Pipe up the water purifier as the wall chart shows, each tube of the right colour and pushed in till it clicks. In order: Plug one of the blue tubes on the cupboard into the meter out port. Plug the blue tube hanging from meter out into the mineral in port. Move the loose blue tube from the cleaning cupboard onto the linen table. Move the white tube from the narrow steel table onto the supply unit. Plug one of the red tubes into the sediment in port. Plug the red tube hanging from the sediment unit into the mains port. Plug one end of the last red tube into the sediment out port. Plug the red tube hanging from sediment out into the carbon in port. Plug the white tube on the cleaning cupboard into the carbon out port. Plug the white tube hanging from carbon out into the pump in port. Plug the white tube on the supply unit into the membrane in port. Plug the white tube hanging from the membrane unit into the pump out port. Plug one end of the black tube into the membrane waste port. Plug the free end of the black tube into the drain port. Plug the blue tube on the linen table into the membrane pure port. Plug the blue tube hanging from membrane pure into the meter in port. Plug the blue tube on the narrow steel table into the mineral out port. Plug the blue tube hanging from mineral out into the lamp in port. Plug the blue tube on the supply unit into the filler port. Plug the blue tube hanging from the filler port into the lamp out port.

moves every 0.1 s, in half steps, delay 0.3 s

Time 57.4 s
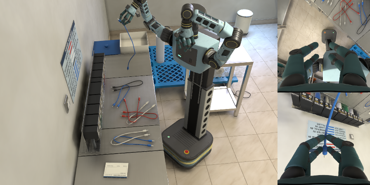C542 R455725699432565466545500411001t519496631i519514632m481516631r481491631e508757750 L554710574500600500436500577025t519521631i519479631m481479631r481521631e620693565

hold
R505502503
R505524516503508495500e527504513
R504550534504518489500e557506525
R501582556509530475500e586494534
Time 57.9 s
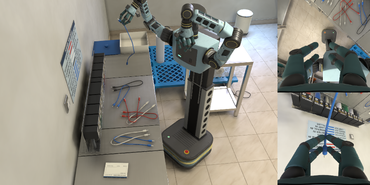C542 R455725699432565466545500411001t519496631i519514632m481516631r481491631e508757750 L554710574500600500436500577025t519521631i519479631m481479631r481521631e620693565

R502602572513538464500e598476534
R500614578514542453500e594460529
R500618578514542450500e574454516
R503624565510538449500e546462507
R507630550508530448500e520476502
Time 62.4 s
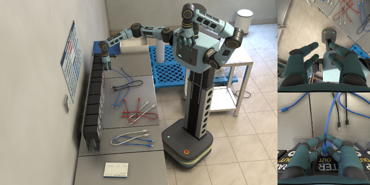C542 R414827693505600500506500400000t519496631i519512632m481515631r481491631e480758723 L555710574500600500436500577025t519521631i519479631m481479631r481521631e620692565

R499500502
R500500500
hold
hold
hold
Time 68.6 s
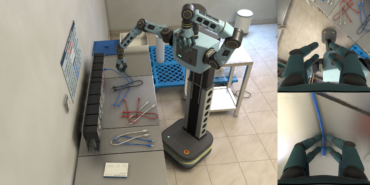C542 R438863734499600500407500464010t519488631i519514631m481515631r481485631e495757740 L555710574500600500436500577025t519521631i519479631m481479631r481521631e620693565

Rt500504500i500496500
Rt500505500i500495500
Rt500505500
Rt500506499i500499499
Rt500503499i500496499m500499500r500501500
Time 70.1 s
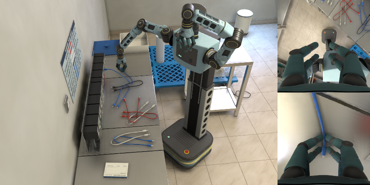C542 R439863735500600500407500464002t519493631i519511631m481513630r481488630e495757740 L555710574500600500436500577025t519521631i519479631m481479631r481521631e620693565

R499412444504426502500
R496416434504420502500
R492420427504420502500e506498506
R491422426502420501500e501502503
R492422427502420501500e495502497
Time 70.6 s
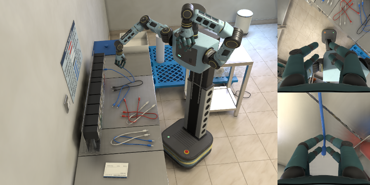C542 R438847727499600501427500432002t519493632i519511631m481513630r481488630e501753745 L555709574500600500436500577025t519521631i519479631m481479631r481521631e620693565

R490426431501418503500e490500492
R477440439501418503500e480502482
R461460451501424503500
R442486468499448502500
R434504482499474502500
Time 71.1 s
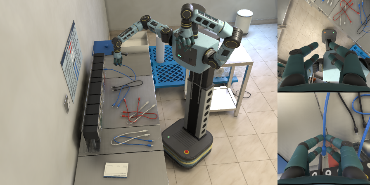C542 R435830711496600501481501402002t519493632i519511632m481513630r481488630e501753746 L554710574500600500436500577025t519521631i519479631m481479631r481521631e620693565

R452508492
R479504497
hold
hold
hold
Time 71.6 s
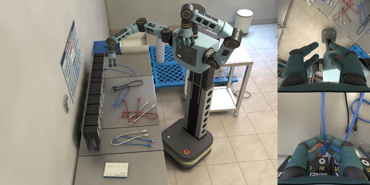C542 R422828705496600500511500401002t519493632i519511632m481513630r481488630e492754739 L554710574500600500436500577025t519521631i519479631m481479631r481521631e620693565

hold
hold
R502502501
hold
R504500500
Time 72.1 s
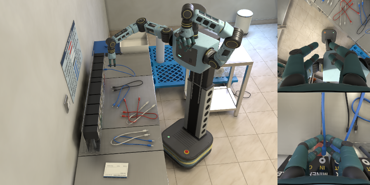C542 R423828706495600500510500401002t519493632i519511632m481513630r481488630e492754738 L555710574500600500436500577025t519521631i519479631m481479631r481521631e620693565

hold
hold
hold
hold
R490496501501500498500t500520488i500470482m500473485r500525486
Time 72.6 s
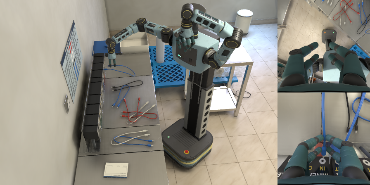C542 R423829706495600500510500401002t519493632i519511632m481513630r481488630e492754738 L554710574500600500436500577025t519521631i519479631m481479631r481521631e620693565

R477494504499498497500t500525484i500463475m500467479r500531480
R474494502m500466479r500532480
R478496499i500463475
R482498499
R485498498
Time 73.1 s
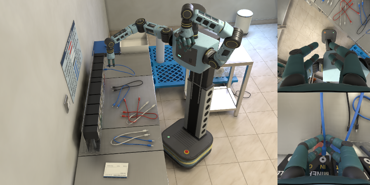C542 R420828706496600500511500401001t519494631i519511631m481513630r481489629e490755737 L554710574500600500436500577025t519521631i519479631m481479631r481521631e620693565

R483498498
R479498497
R477498496
R476498498
R480500498
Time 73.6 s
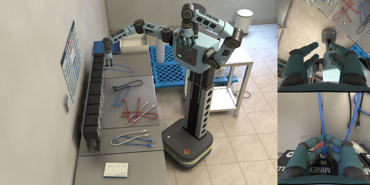C542 R416828706496600499511500401001t519494631i519511631m481513630r481489630e487755733 L555709574500600500436500577025t519521631i519479631m481479631r481521631e620693565

R488500498
R494500499m500466478
R501500498
hold
hold
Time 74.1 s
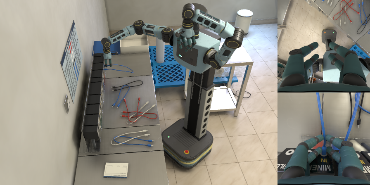C542 R414828706497600500511500401001t519494631i519511631m481513630r481489629e485756730 L556709574500600500436500577025t519521631i519479631m481479631r481521631e620693565

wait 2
Rt500522486i500467478m500469481r500528483
Rt500508494i500482490m500483492r500514493
Rt500492499i500502498m500501499r500497500
Rt500486500i500511500m500508500r500490501
Rt500485501i500513501m500509501r500490502
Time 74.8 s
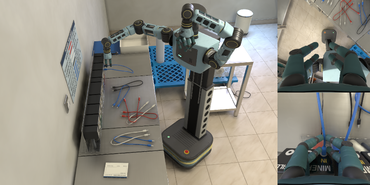C542 R414828706496600500511500401001t519494631i519511631m481513630r481489630e486756731 L555710574500600500436500577025t519521631i519479631m481479631r481521631e620693565

Rt500490501i500512501m500509501r500491501
Rt500497501i500504501m500504501r500496501
R506496501t500501500m500501500r500499500
Rt500501500i500499500m500499500r500501500
hold
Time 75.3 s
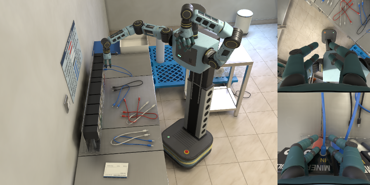C542 R413829706496600500511500401026t519478631i519521631m481521631r481479631e486756731 L554710574500600500436500577025t519521631i519479631m481479631r481521631e620693565

hold
Rr500501500
R509482500
R520454502
R536434485500492500500
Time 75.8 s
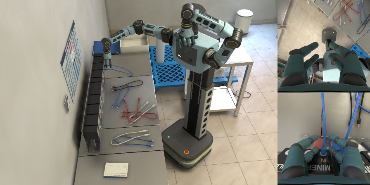C542 R413828706496600500511500401026t519479631i519522631m481521631r481478631e486756731 L554710574500600500436500577025t519521631i519479631m481479631r481521631e620693565

R552432456500474500500
R553450417501460498500
R541476381502452496500
R527496360502450496500
R520506351501448498500e448504433
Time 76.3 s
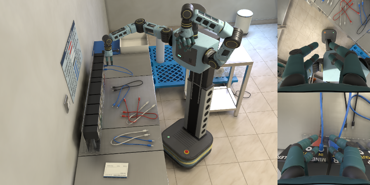C542 R418819703496600499517500401026t519479631i519521631m481521631r481479631e489754736 L554710574500600500436500577025t519521631i519479631m481479631r481521631e620693565

R519506350499448497500e449500424
R520504351499448497500
R522504352501448498500
R522506352500450500500
R523506351500450500500
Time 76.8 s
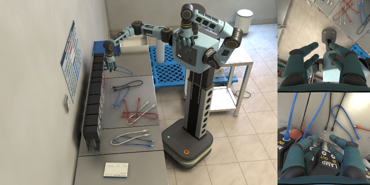C542 R424818673498600500553501415026t519479631i519521631m481521631r481479631e481754725 L554710574501600500436500577025t519521631i519479631m481479631r481521631e620692565

R520506351500450500500e473504380
R520522365500454500500
R516552388500462500500
R513588423499474502500
R508618461499486502500
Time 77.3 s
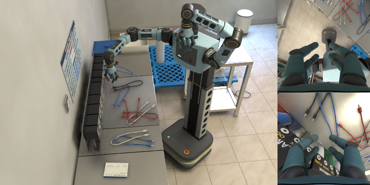C542 R427819639500600500582500442026t519479631i519521631m481521631r481479631e472756701 L554710574500600500436500577025t519521631i519479631m481479631r481521631e620692565

R504628489
R501616503
R500584504
R500546504e507516488
hold
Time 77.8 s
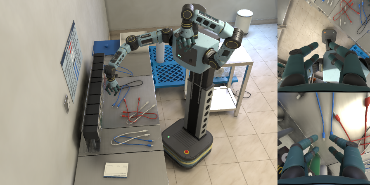C542 R429839623500600501591500459026t519479631i519522631m481521631r481479631e472764683 L555710574500600500436500577025t519521631i519479631m481479631r481521631e621692565

R503502504499500502500
hold
hold
hold
hold
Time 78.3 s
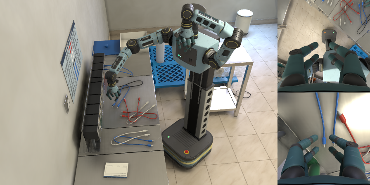C542 R429850623500600500591500459026t519479631i519522631m481521631r481479631e473769680 L555710574500600500436500577025t519521631i519479631m481479631r481521631e621692565

hold
R503496504
hold
hold
R502498501
hold
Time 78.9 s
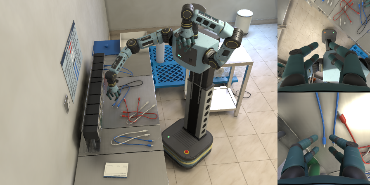C542 R429850623500600500591500459026t519479631i519522631m481521631r481479631e473769681 L554710574500600500436500577025t519521631i519479631m481479631r481521631e621692565

R503502499
R504518500
R506536501500498500500
R508548502
R505552503500498500500
R504554502
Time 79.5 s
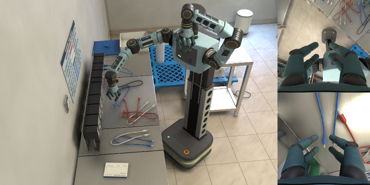C542 R429851623500600500591500459026t519479631i519522631m481521631r481479631e473769681 L554710574500600500436500577025t519521631i519479631m481479631r481521631e621692565

R504550502
R504534502
hold
hold
hold
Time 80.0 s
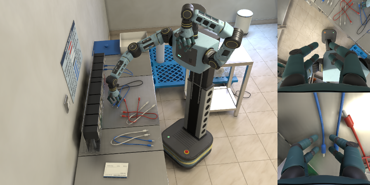C542 R430863623500600500592500460026t519479631i519522631m481521631r481479631e476776676 L554710574500600500436500577025t519521631i519479631m481479631r481521631e621692565

hold
Rt500505500i500495500m500495500r500505500
hold
Rt500505500
Rt500505500i500495500m500495500r500505500
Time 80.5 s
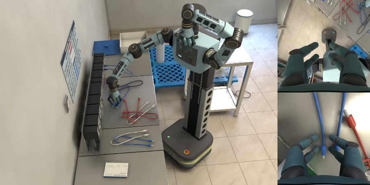C542 R430864623500600500592500460026t519478631i519521631m481521631r481479631e476776675 L555710574500600500436500577025t519521631i519479631m481479631r481521631e620692565

Rt500505500i500495500m500495500r500505500
Rt500505500i500495500r500505500
Rt500506500i500495500m500495500r500505500
Rt500506500i500495500m500501500r500501500
Rt500506500i500495500
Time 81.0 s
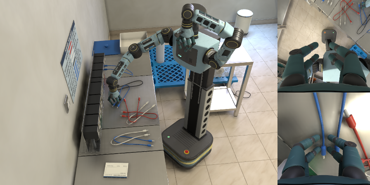C542 R430863623500600500592501460017t519484631i519517631m481515631r481484631e476776675 L555710574500600500436500577025t519521631i519479631m481479631r481521631e620692565

Rt500506500i500495500
Rt500506500i500495500
R504508500t500506500i500495500
Rt500506500i500494500
Rt500507499i500493499
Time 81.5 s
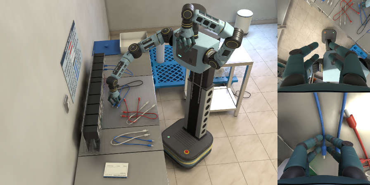C542 R429863623499600500592501460003t519491631i519510631m481515631r481485631e476776675 L555710574500600500436500577025t519521631i519479631m481479631r481521631e620692565

Rt500508499i500492499
Rt500506498i500493498m500499500r500501500
Rt500510495i500488494m500491497r500509497
Rt500515492i500480490m500484494r500517493
Rt500519491i500476487m500479491r500521491
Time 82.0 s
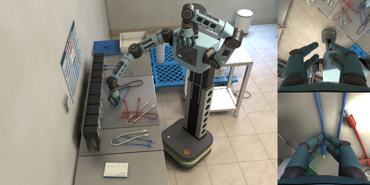C542 R429863623499600501592501461000t519493633i519509633m481515631r481485631e476776674 L555710574500600500436500577025t519521631i519479631m481479631r481521631e620692565

hold
Rt500518491m500481491r500519491
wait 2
Rt500524486i500468479m500472484r500528484
Rt500529482i500462472m500466478r500534478
Rm500465477r500534477
Ri500462472
